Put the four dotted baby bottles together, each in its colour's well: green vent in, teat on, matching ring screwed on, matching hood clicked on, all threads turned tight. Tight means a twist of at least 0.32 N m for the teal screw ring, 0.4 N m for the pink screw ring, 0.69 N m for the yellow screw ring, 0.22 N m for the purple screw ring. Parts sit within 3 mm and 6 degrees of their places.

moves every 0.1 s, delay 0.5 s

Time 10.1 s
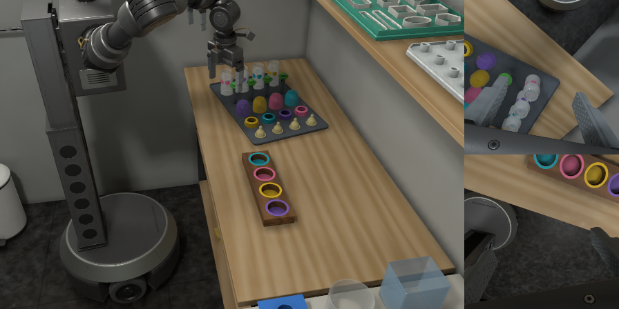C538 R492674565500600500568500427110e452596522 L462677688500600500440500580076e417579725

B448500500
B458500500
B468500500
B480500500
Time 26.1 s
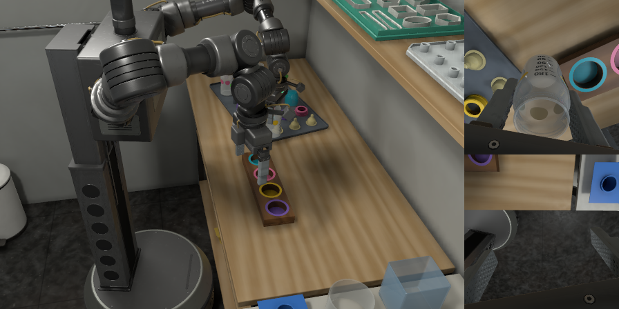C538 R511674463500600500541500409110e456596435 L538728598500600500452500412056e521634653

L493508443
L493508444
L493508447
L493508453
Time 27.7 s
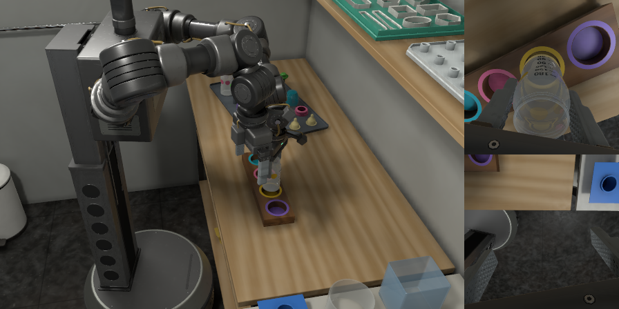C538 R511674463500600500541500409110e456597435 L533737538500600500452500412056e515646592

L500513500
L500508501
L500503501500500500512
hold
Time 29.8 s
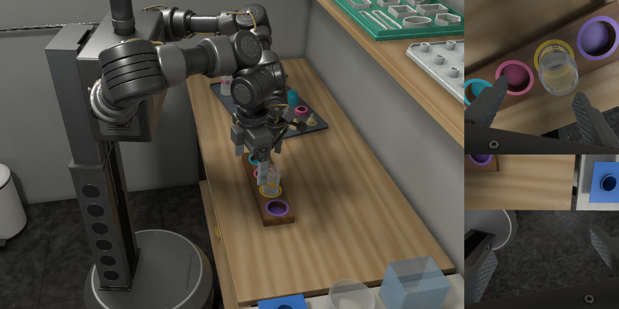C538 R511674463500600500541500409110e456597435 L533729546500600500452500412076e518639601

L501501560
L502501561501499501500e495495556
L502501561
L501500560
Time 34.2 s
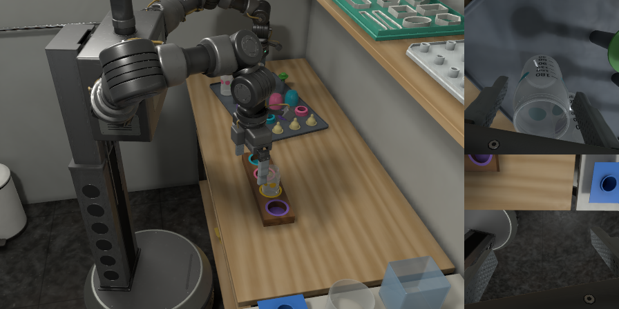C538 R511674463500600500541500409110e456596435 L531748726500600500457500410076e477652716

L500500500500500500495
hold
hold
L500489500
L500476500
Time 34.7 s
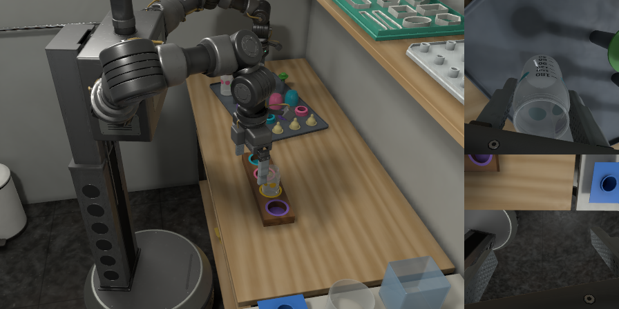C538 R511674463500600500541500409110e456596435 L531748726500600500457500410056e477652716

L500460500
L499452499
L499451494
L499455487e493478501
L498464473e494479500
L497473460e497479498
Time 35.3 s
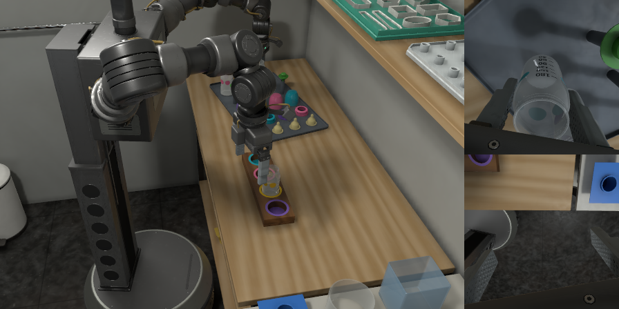C538 R511674463500600500541500409110e456596435 L532742726500600500457500410056e476650717

L496483449e501483496
L495490443
L495495441
L495498441
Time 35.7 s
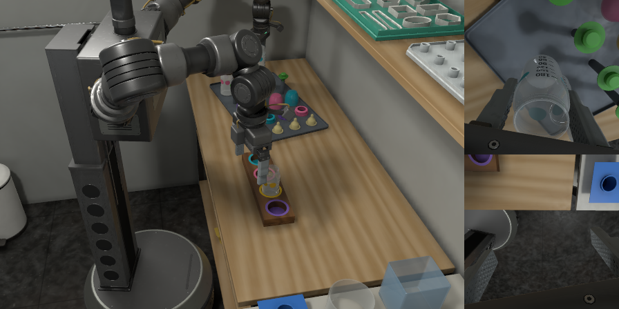C538 R511674463500600500541500409110e456596435 L531723723500600500457500410056e473643718

L496500441499500500500e517490487
L496501440e521484482
L495502439e525486478
L495502439e527489476
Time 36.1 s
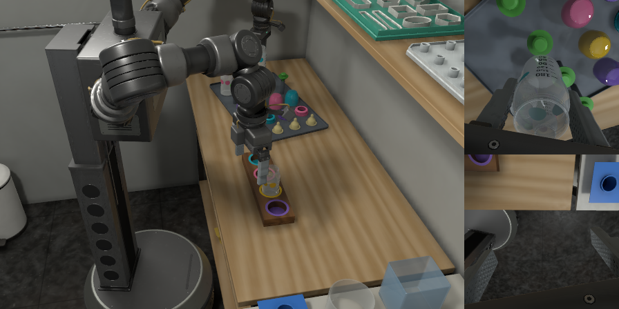C538 R511674463500600500541500409110e456596435 L530717702500600501457501410056e473636716

L495503440e529493473
L496503440e530493470
L495505440e532495466
L495504440499501500500e532495462
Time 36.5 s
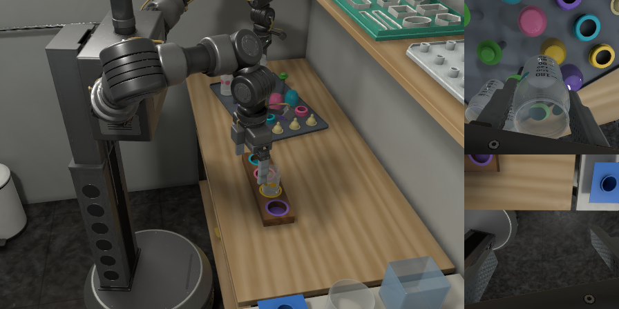C538 R511674463500600500541500409110e456596435 L530717679500600501457501410056e480632712

L495505441
L495505441
L495505441
L495506442
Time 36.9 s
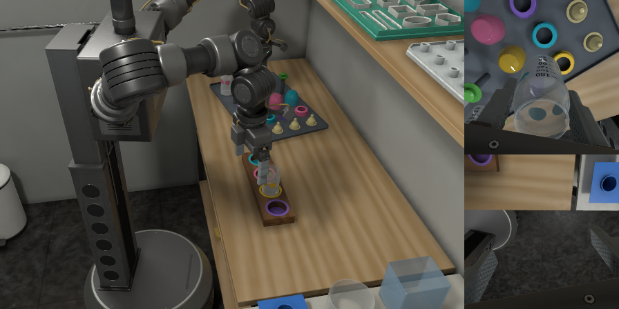C538 R511674463500600500541500409110e456596435 L529718655500600501457501410056e491628701

L496507442e524500447
L496507442
L495508441
L495509443
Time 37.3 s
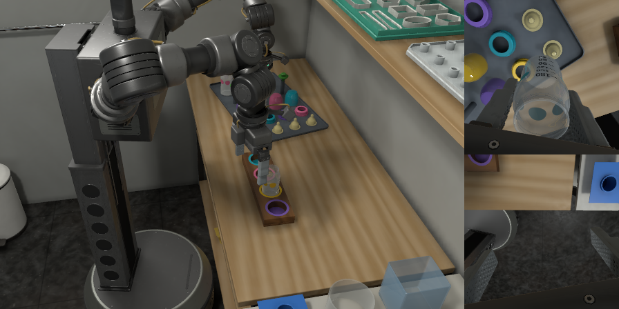C538 R511674463500600500541500409110e456596435 L528720632500600500456500410056e505627686

L495512444
L495516447
L496522455
L498525468e504517464
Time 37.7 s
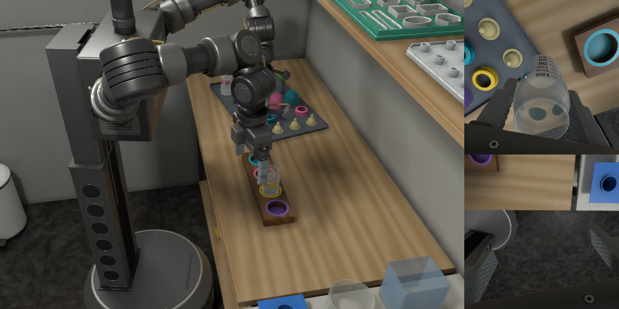C538 R511674463500600500541500409110e456596435 L527723608500600500456500410056e516627665

L499524484e503516481
L499519494
L499512500
hold
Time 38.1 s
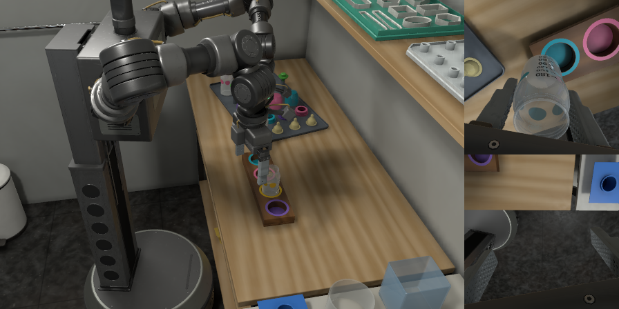C538 R511674463500600500541500409110e456596435 L526728586500600500456500410056e522632644

hold
hold
hold
hold
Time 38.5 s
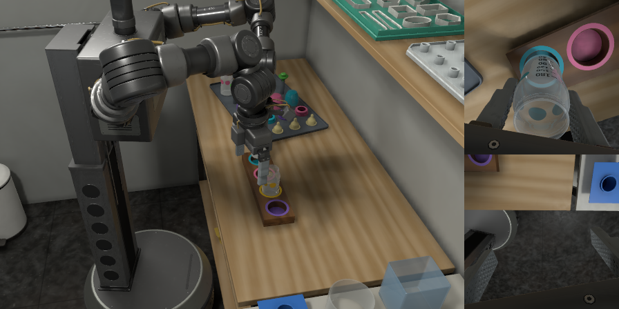C538 R511674463500600500541500409110e456596435 L525737580500600500456500410056e524639634

L501506500
L501513500
L500517500
L500517500
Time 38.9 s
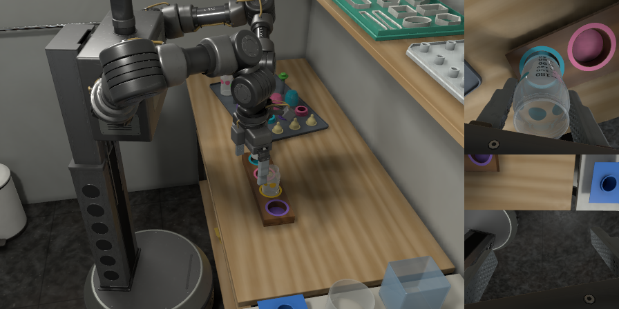C538 R511674463500600500541500409110e456596435 L525738580500600500456500410056e524640634

L500516500
L500513500
L499508500
L499503500500501500512
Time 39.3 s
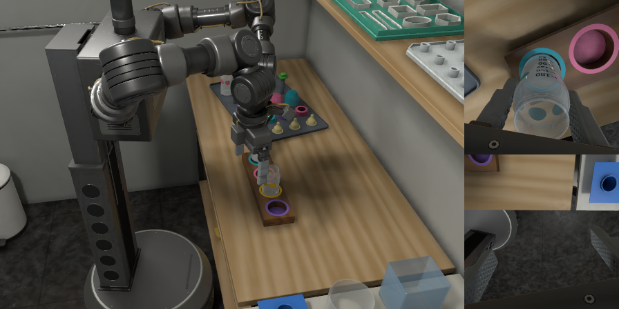C538 R511674463500600500541500409110e456596435 L526741580500600500456500410056e524641633

hold
hold
L500500500
hold
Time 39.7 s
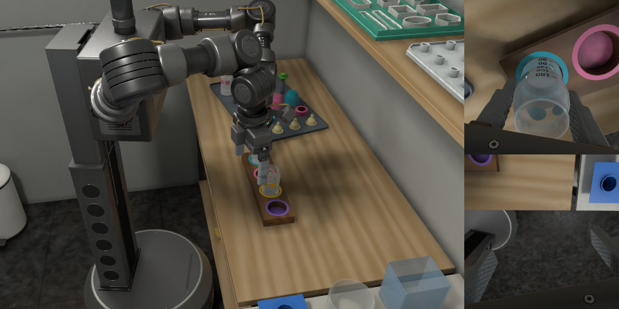C538 R511674463500600500541500409110e456596435 L526747580500600500456500410056e525647632

hold
L500488500
L500475500500500500508
L500464501
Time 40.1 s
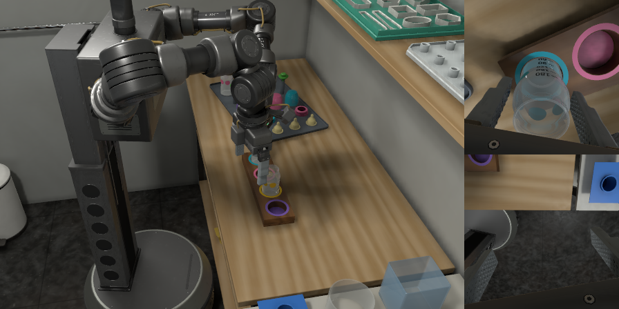C538 R511674463500600500541500409110e456596435 L526747580500600500455500410068e525647632

L499462503
L499468511
L499478522e496480523
L499488538500499500500e495484535
L498493550e494490548
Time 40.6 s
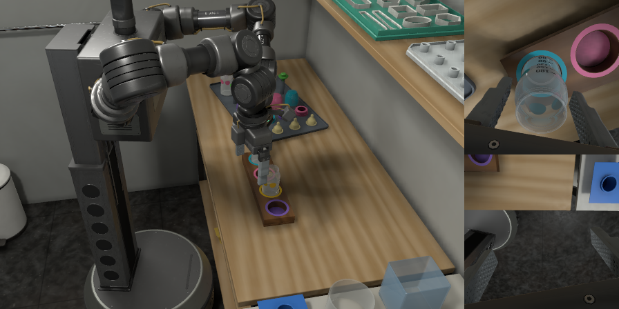C538 R511674463500600500541500409110e456596435 L526743580500600500455500410068e525644633

L497496558e491495556
L497498561
L497499561
L496500560
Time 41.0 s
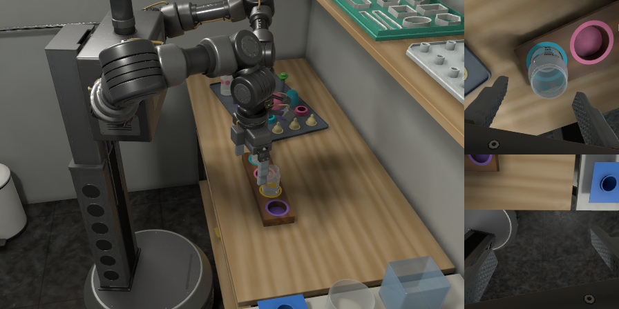C538 R511674463500600500541500409110e456596435 L525730584500600500455500410076e523634639

L496501560501499500500
L497501561e473500556
L497501561
L497501560500499500500
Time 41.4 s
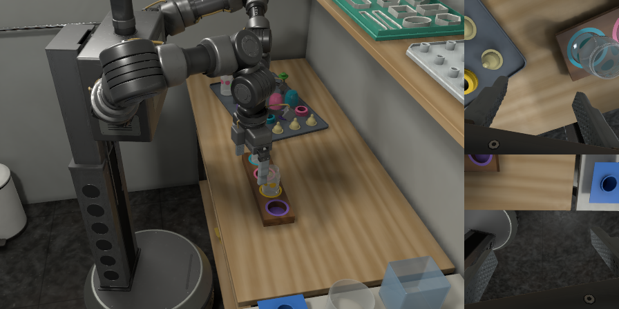C538 R511674463500600500541500409110e456597435 L523728605500600500456500410076e519631660

L497502560
L497502560
L497502560e460507540
L497501561
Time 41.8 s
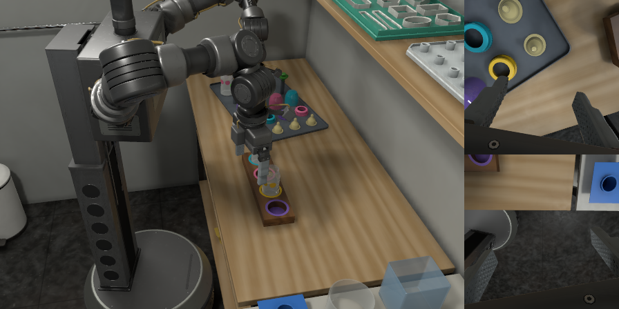C538 R511674463500600500541500409110e456597435 L521728629500600500457500410076e509632682

L496501560501499500500
L496502560
L497502560
L498502560500499500500
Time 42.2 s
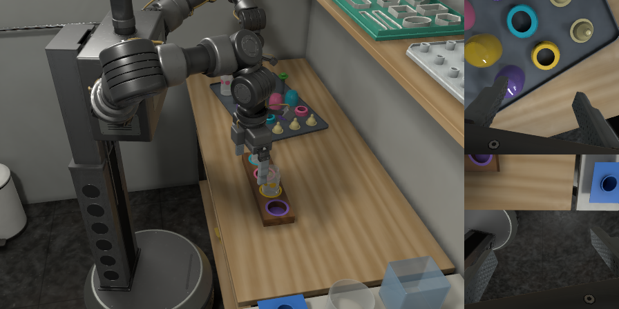C538 R511674463500600500541500409110e456596435 L519729653500600500458500409076e493635702

L497502561e468510516
L497502561
L497502556
L497502550
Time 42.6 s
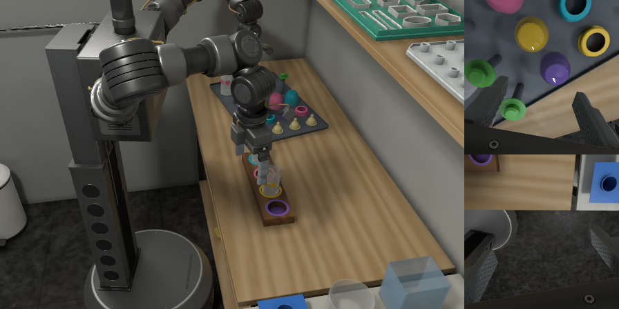C538 R511674463500600500541500409110e456596435 L517730677500600500458500409076e475639716

L499501538
L500501526
L501500513
hold
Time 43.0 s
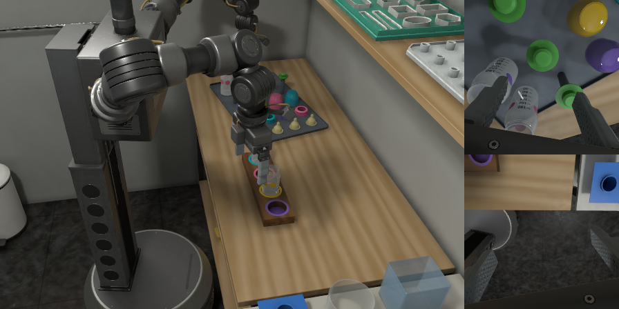C538 R511674463500600500541500409110e456596435 L514731704500600499459499409076e459645724

hold
hold
hold
L500511500
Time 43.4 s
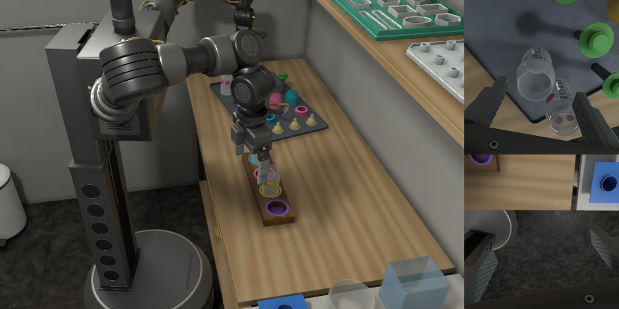C538 R511674463500600500541500409110e456596435 L513731717500600499459499409076e456647725

L500522500
L500532500
L500534500
L500529500e506512499
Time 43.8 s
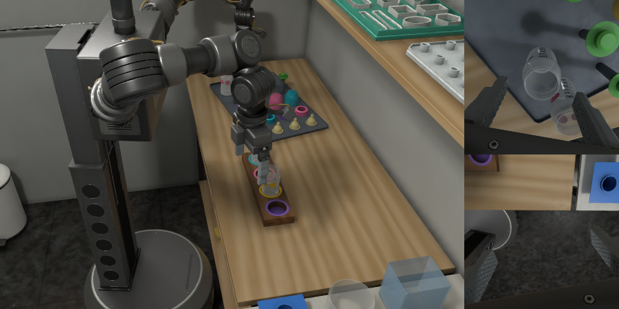C538 R511674463500600500541500409110e456596435 L513731719500600500459500409076e455647725

L500521500
L500511500
hold
hold
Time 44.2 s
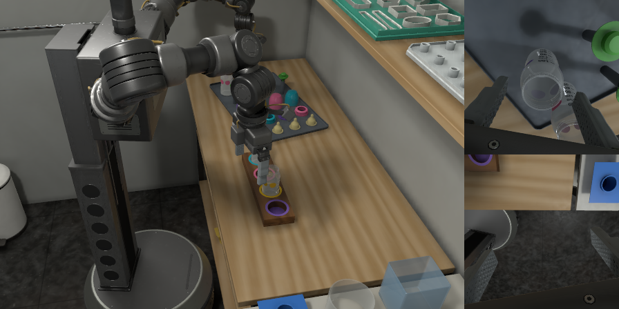C538 R511674463500600500541500409110e456596435 L513738719500600500459500409076e457649725

L499499499500500500476
hold
L500500500
hold
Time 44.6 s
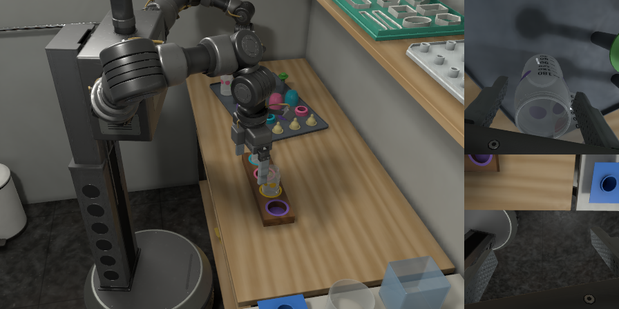C538 R511674463500600500541500409110e456596435 L513748719500600500459500409076e459652724

hold
hold
hold
L500500500500500500495
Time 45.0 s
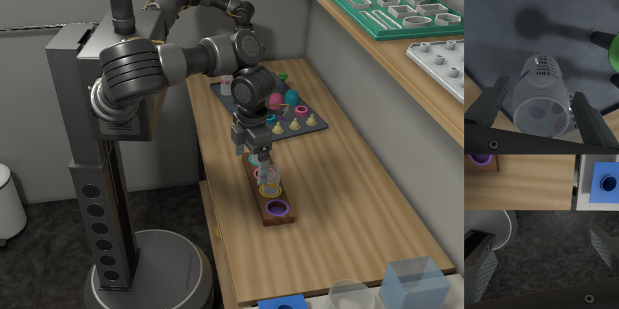C538 R511674463500600500541500409110e456596435 L513748718500600500459500409067e459652724

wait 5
R497500508500498500500 L500489500
R493499517500496500500 L500476500
R489499525500494500500 L500461500
R487499527500494500500 L501453499
R489499522500495500500 L505452495
R493500515 L510456490e510475494
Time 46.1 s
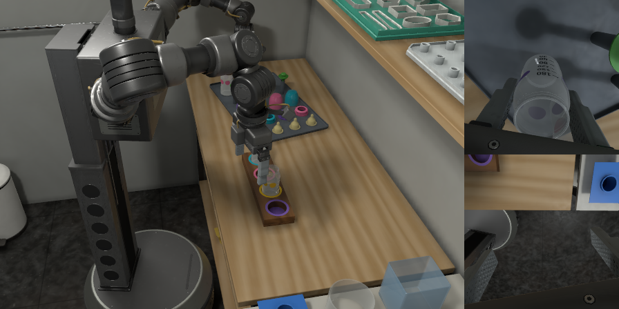C538 R511674463500600500541500409110e456596435 L513748719500600500459500409057e459652724

R497500507501498500500 L518464478e519469490
L524470467
L525480456
L526486451500499500500
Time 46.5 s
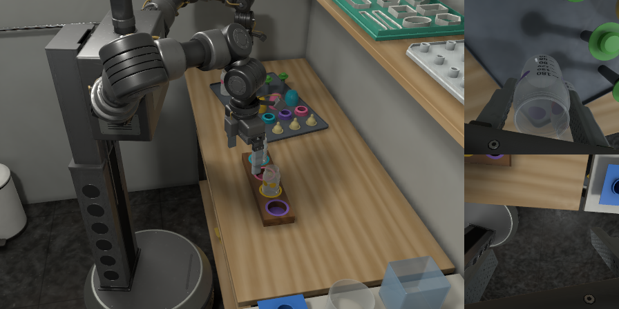C538 R507674473500600500548500412110e456595436 L514732718501600500459500409057e456650725

L525491448
L524493446
L522495446e536484472
L522496446
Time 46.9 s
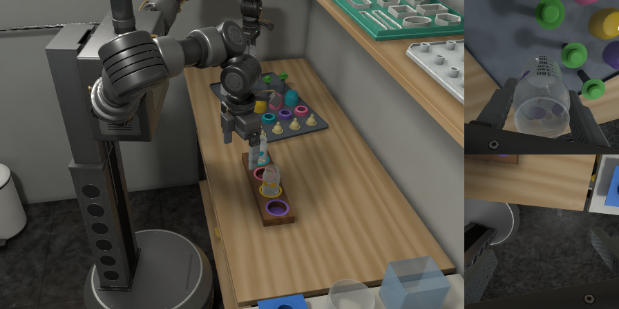C538 R505674475500600500550500413110e456594437 L521718709500600500459500409057e462640722

L521496445
L521497444
L520498445
L519498446
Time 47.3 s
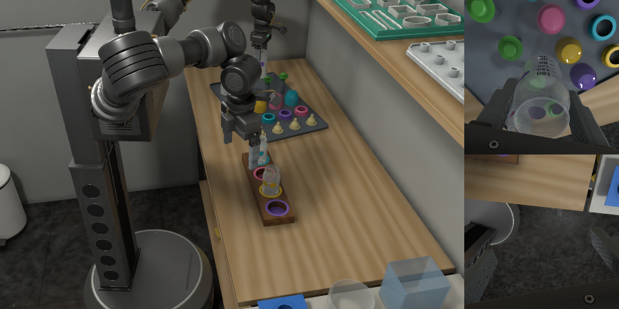C538 R505674476500600500550500413110e456594437 L532715689500600501460500408057e477633714

L518499444e531493458
L518499443e529487453
Re502502499 L518499443e526488451
L518499444e524493451
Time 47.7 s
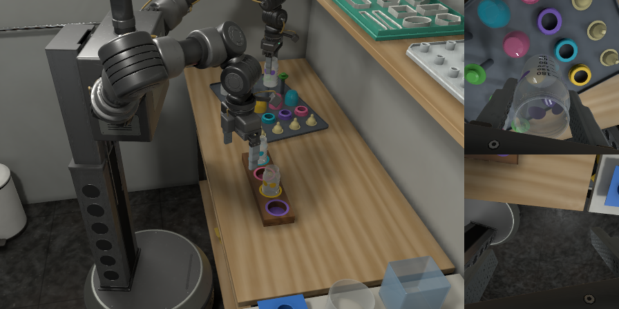C538 R505674475500600501550500413110e456594437 L541713667500600500460501408057e491628702

L516500444500499500500
L516500443
L515501444
L515501443
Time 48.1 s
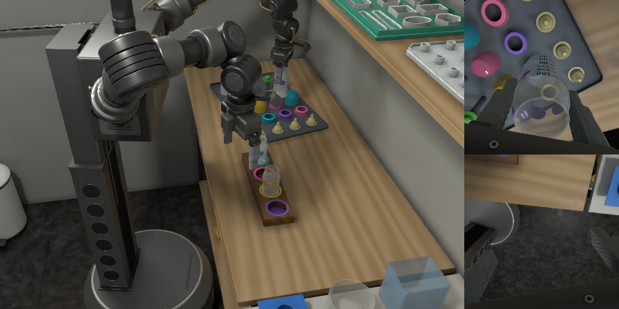C538 R505674475500600500550500413110e456594437 L549713645500600500460500408057e504625686

L514502443
L513502444
L513503444
L512503443
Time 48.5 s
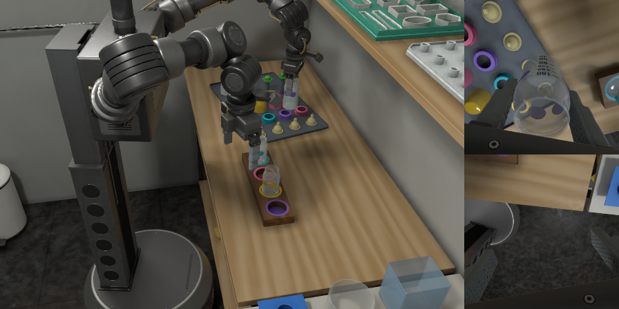C538 R505674475500600500550500413110e456595436 L557713623500600501461500408057e514624666

L511505442
L509506443
L507508444
L505512445
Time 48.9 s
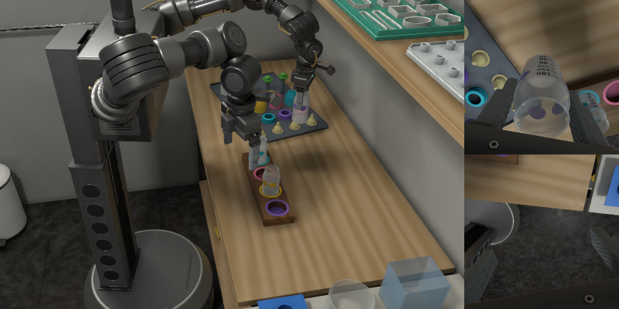C538 R505674475500600501550500413110e456595436 L563714600499600501461500408057e521627644

L502517453
L499521464
L498522480
L498520492
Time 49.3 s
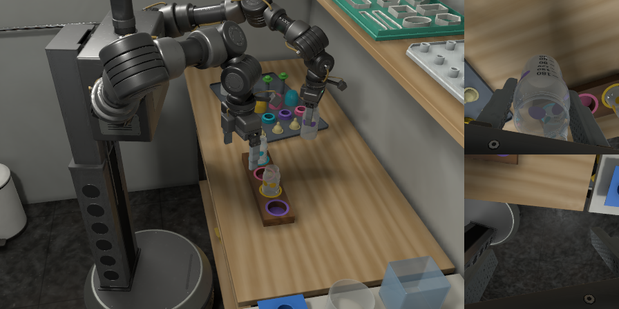C538 R505674475500600500550500413110e456595436 L568716578499600501461500408057e521632618

L500512499
hold
L500500500
hold
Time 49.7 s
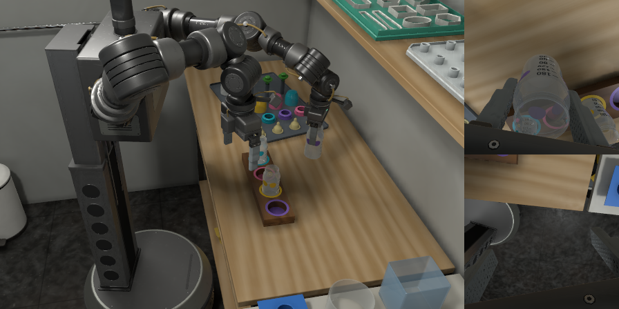C538 R505674475500600501550500413110e456595436 L569723560500600501461501408057e516642594

hold
B498500496
R500500501 B493500484
B486500467
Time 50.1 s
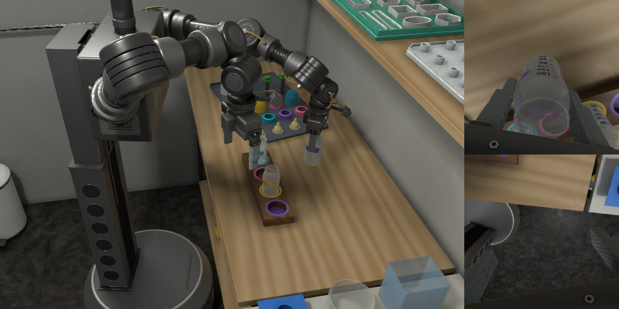C538 R505674475500600501550500413110e456595436 L569728559500600500461500408057e515647591

R495499498 L497498498 B479501450
L496497497 B473502438
L495497497 B472502434
B472502437
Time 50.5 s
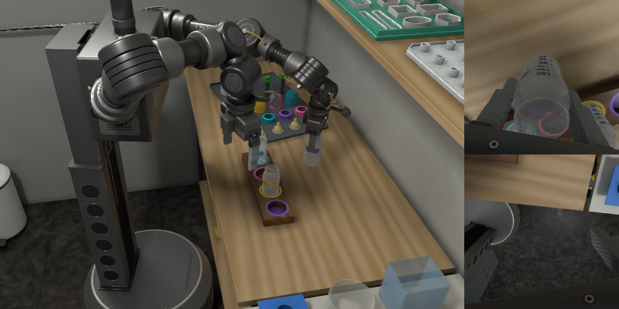C538 R504674475500600501549500413110e456595436 L569728558500600500460500408057e515647591

B476501447
B482501460
B490500477
R504501501 L503502501
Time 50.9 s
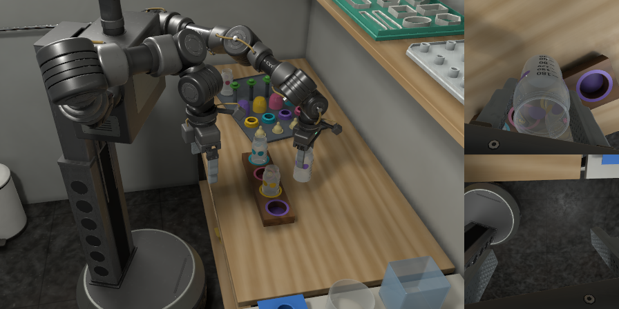C538 R479674462500600501536501407110e429595432 L555728534500600501447500415057e508647577

R504501500 L503501501
hold
hold
hold
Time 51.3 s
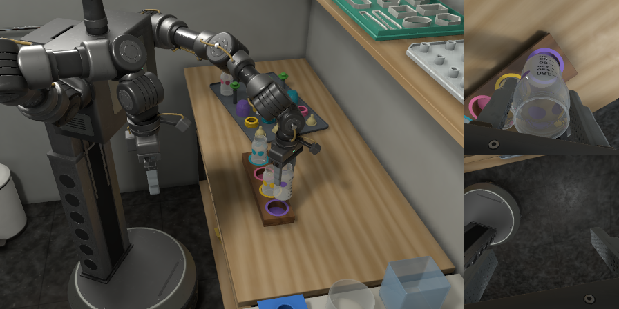C538 R451674454501600500521500402110e393595432 L538727514501600501434501424057e497647561

hold
L500500500
hold
hold
